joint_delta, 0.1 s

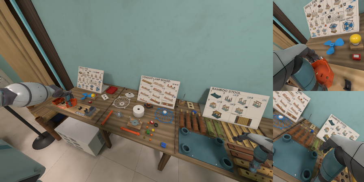R joints 78 93 -87 131 47 -49 55, 489 -429 1020, 0 -1 -100, 100 0 0, 119, tips 21 -14 152, 30 130 154, 6 130 154. L joints 89 84 -112 69 69 -29 51, 550 900 898, 0 0 -100, -72 -70 0, 84, tips 22 -7 153, 34 -111 155, 9 -111 155. Torso joints 556. Base. Camera 128 30 1551, 76 27 -60, 34 -94 0

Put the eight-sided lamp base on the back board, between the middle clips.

R498499498499499502500500t500500500i500500500m500500500 L471481490481487530533485t501468497i499515500m499517498 T501 B500500500
